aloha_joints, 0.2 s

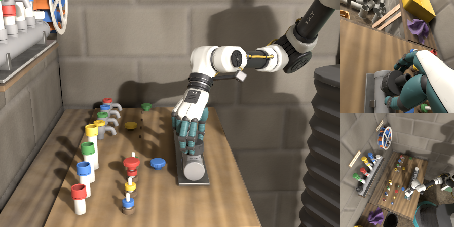R joints -17 42 124 51 -64 -19, 352 -291 113, 0 -1 -100, 78 63 -1, 60, tips 15 9 124, 24 84 125, 6 84 126, -10 40 66, -21 40 59. Torso joints 447. Base. Camera 831 610 552, -39 -86 -33, -91 42 0
[-0.288, 0.735, 2.159, 0.894, -1.120, -0.325, 0.62, 0.015, 0.009, 0.124, 0.024, 0.084, 0.125, 0.006, 0.084, 0.126, -0.010, 0.040, 0.066, -0.021, 0.040, 0.059, 0.447, 0.000, 0.000, 0.000]

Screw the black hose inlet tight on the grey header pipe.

[-0.135, 0.762, 2.034, 1.228, -1.328, -0.815, 0.63, 0.015, 0.009, 0.124, 0.023, 0.084, 0.125, 0.006, 0.085, 0.126, -0.010, 0.040, 0.066, -0.021, 0.040, 0.059, 0.447, 0.000, 0.000, 0.000]
